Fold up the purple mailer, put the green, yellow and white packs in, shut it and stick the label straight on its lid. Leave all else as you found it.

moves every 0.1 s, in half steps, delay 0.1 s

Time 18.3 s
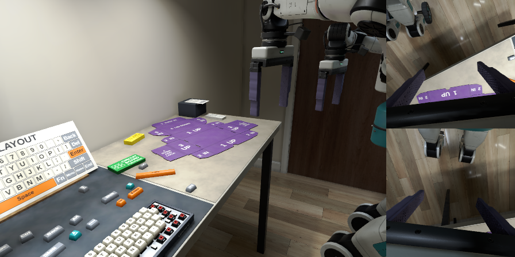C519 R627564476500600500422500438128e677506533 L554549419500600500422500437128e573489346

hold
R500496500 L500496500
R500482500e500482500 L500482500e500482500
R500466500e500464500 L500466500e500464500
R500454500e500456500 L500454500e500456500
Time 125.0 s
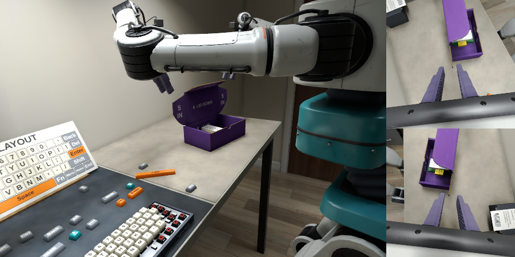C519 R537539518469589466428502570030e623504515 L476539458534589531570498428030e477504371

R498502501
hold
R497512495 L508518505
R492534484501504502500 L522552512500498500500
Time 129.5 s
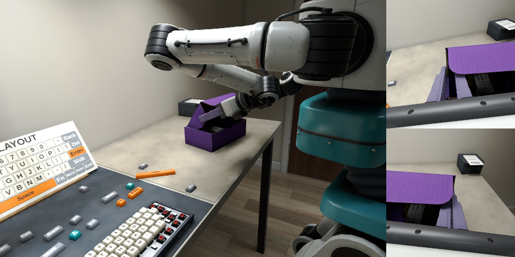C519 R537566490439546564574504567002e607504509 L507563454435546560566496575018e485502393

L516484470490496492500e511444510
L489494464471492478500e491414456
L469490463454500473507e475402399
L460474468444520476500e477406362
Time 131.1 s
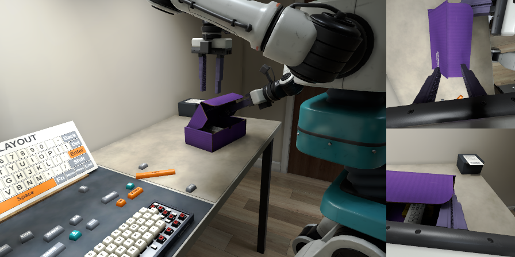C519 R537566490439546564574504567002e606504509 L515543462497600503578504438050e489474387

hold
L498500501
L498500501502500499500
hold
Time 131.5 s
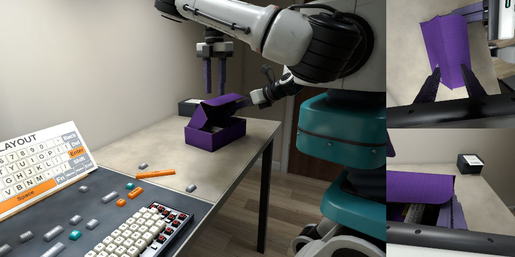C519 R537566490439546564574504567002e606504509 L517545466500600500571500430050e492477395

hold
hold
hold
L499512498500498500494
R499502503499502498516 L501522497e499500498
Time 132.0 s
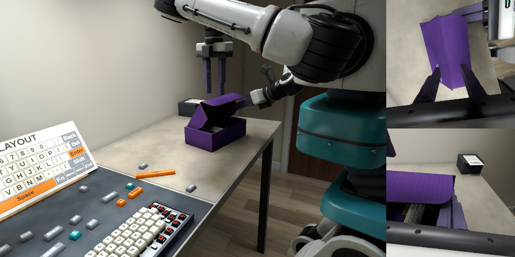C519 R537566490439546564574504567002e606504509 L517545466500600501571500430050e492477395

L503526498
L503524498
L502516499
R502498499
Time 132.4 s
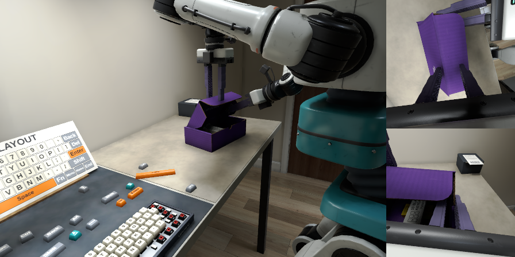C519 R537566491439546565574504567018e606504509 L518550466500600501571500430044e492478395

R515488486e485476491
R526480471e469456482
R532476468e466452477
R531480475497500495500e479456478
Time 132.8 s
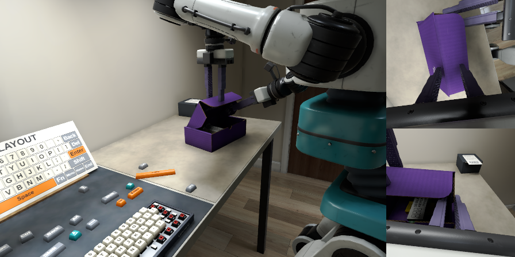C519 R541563486439546565574504567018e603499507 L518550466500600501572500430044e492478395

R532488501486506478500e523440502
R533498526474506464540e580432527
R526502548472490471540e642442546
R513502561473472484540e688470547
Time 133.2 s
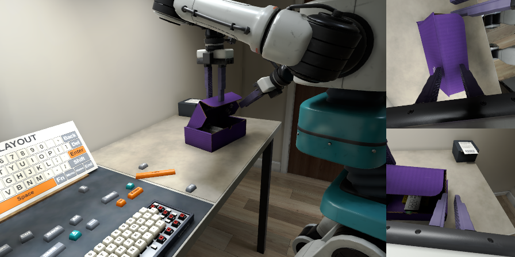C519 R548561488450564558576500566018e608487508 L518550466500600501572500430044e492478395

R505506566471466492540
R485516565465468497538
R464522562459470496500
R455522560458474498500e539520501
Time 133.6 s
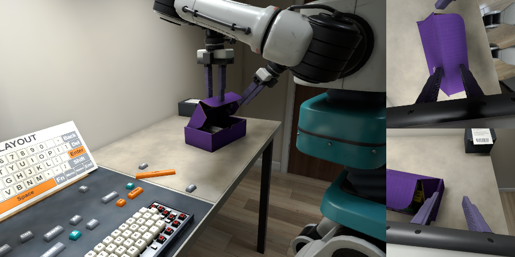C519 R547564502444578527559515579058e647485514 L518550466500600501572500430044e492479395

R454516554461480502500e510538508
R459518550464482500500e484556513
R454522544463484498500e464568514
R446528530461486494500e436564511
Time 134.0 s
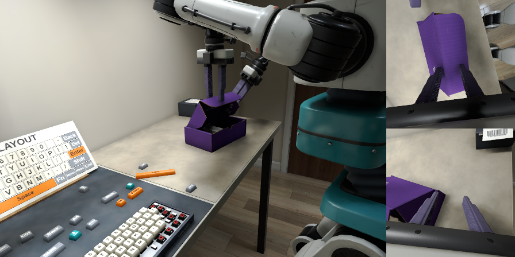C519 R538568515442581494547539579060e651492515 L518550466500600501571500430044e492478395

R440530517460488493500e408558505
R431532485464496485500
R422538450470504476500
R418540429478508474500
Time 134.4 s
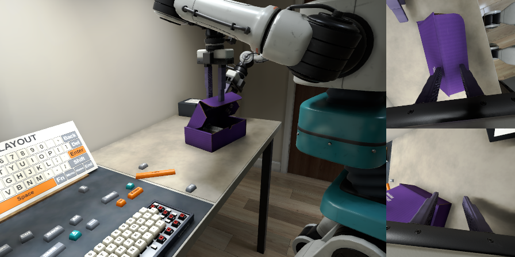C519 R524575515450580466547558567060e631505516 L518550466500600500571500430044e492478395

R422540424485508476500
R431534423491506487500
R441526419497502495500
R464516433
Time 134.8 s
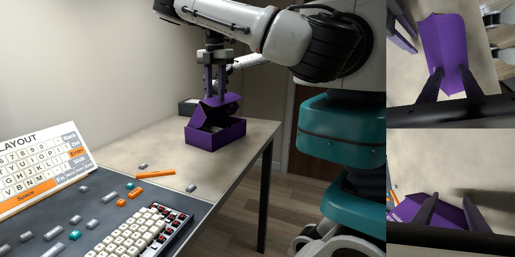C519 R507583498460582459558558558060e606510509 L518550466500600501572500430044e492478395

R487508451 L500502500500502500504
R500502474 L503516498502502503500
L507534493506500506505
R500500500 L507544493509500511500
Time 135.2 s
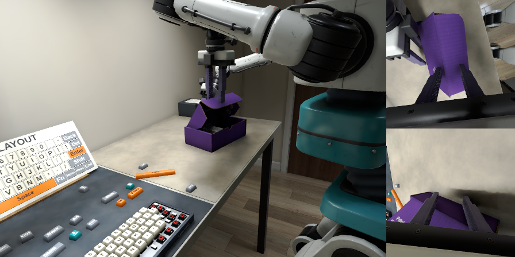C519 R504585489460582459558557559060e602510507 L519552465499600502571502430044e491479395

L502544496514500517500
L499538498517500520500
L497536499519500519495
L497530502519500519500
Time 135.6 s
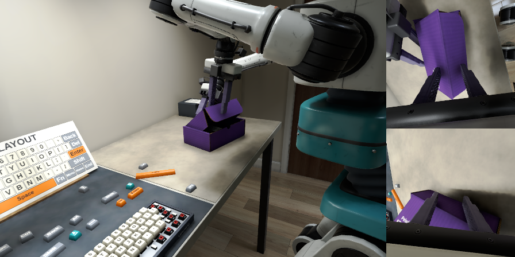C519 R503585489460582459557557559060e602510507 L519561464486598514570519431049e490479393

L497526502517500520493
L498524501516500518500
L500522500514498515507
L503524498510498512504
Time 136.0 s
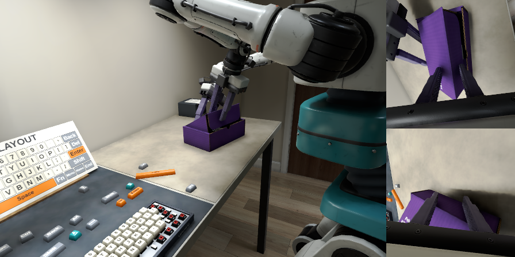C519 R503585489460582459557557559060e602510507 L519566464473592527566538435043e491477393

L505526497508500509515
L512524490e504502509
L521520481499500498521
L520520483494500494500
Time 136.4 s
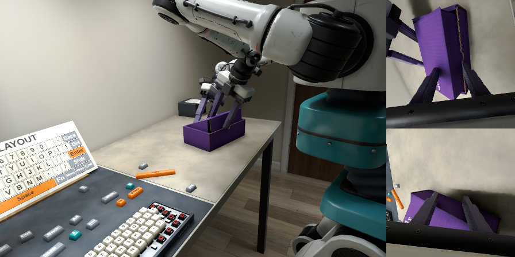C519 R503585489460582459557557558060e602510507 L521570462468589532564545437064e492478395

L516526485490500488500
L510528489486500485500
L506526491486500485500
L504522495491500489500
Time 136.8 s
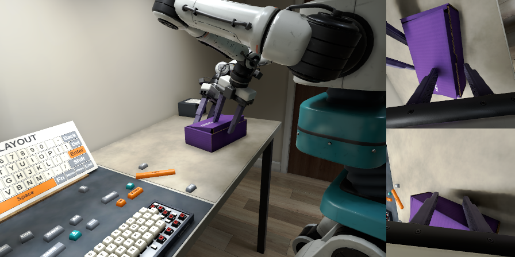C519 R503585489460582459557557559060e602510507 L524575460475593525566536434064e491480396

L502520499
L500514500
hold
hold
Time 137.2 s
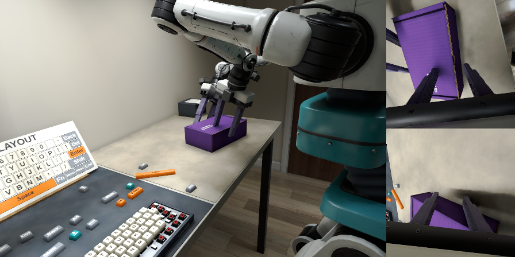C519 R503585489460582459557557559060e602510507 L524578459478595523567532433064e491483396

R500462529 L493460497502490496462
R500426559501502502465 L483422496505474492500
R514422581501514509500 L469430496507454488500e491468460
R529446593501526516500 L458462494511436484500e488484463
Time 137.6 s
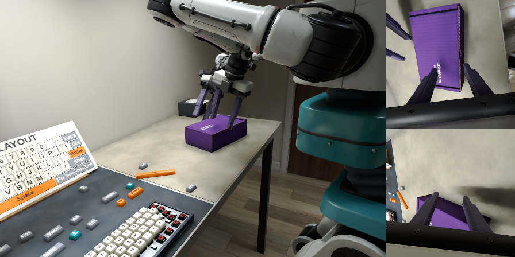C519 R504574497458582460558558558060e603507508 L522568459479595522577530444063e489479392

R533478607500540529500 L452478495512428482500e483498463
R531502614496550538500 L451482494512426482500e485500467
R532512615489550545500 L452484493511426484500
R532508615487548549500 L452484493511428484500
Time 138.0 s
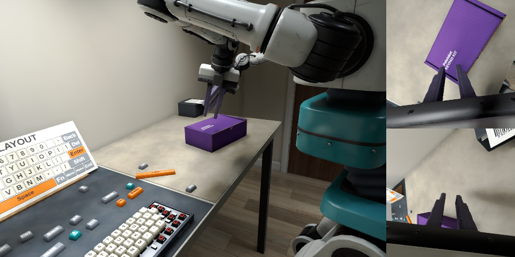C519 R512570521430567478558573537025e626507516 L511563458481596519598520497026e486478384

R531508611484542549500e586586492 L453484494509432485500
R532506605481536548500 L455484493507434486500
R533508607479532549500e539612465 L455486493508434487500
R536506608477528553500e509612456 L457486492508434487500
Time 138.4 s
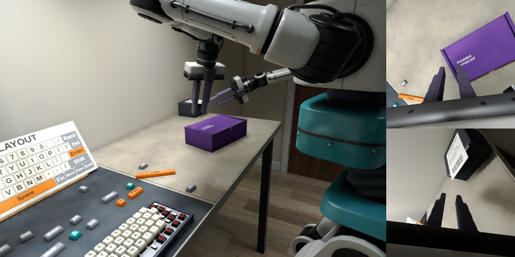C519 R520572545406535497534593512025e646526514 L501559457484597516587507548026e484478378

R529504581481522544500 L467488493506450491500
R515504538 L484494498502476496500
R502498506499502506500
R496498498
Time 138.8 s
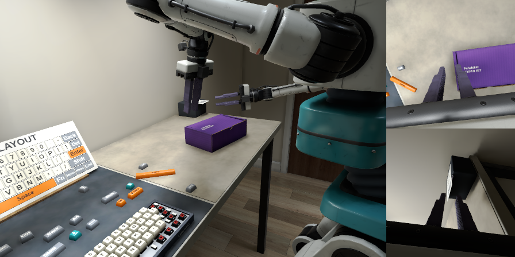C519 R526573559401511507511599500025e646542507 L495557456485598515569500572026e483478375

hold
hold
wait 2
R499498498
hold
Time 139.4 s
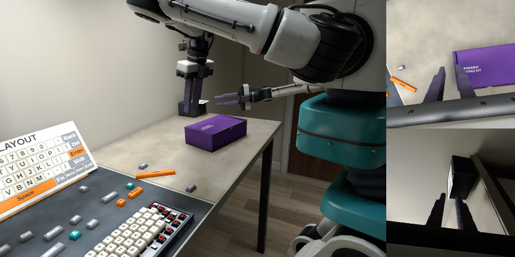C519 R525573559401511507511599500025e646543507 L495557456485598515569500572026e483478376

R501500497
hold
R500500500
R496500500
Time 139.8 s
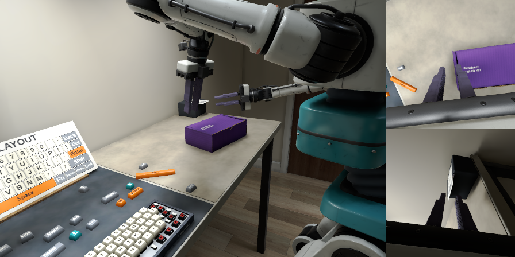C519 R525573559401511507511599500025e646543507 L495557456485598515570500572026e483478376

R477502501
R458504501
R453504502
R461506502500502500500
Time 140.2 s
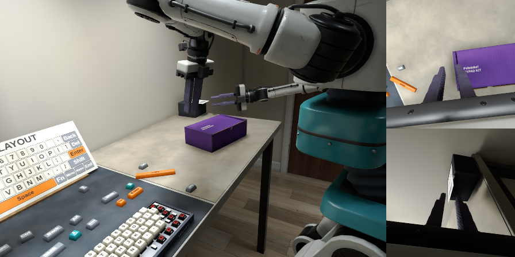C519 R519573559401511506511599500025e641543507 L495557456485598515569500572026e483478376

R466504503
R468504502500500500475
R479502501
hold
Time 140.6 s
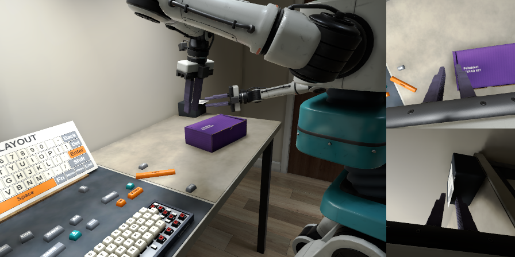C519 R511574559401510506510599500025e631544506 L495557456485598515569500572026e483478376

hold
hold
hold
hold
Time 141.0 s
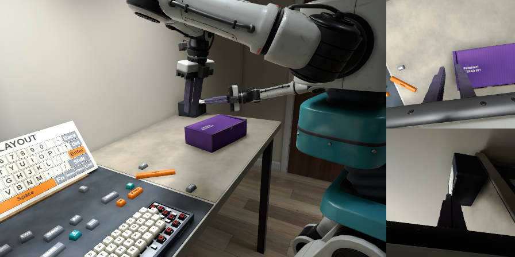C519 R511573559401509507509600499000e630544506 L495557456485598515570500572026e483478376

hold
R501504502
R506482501
R512456500
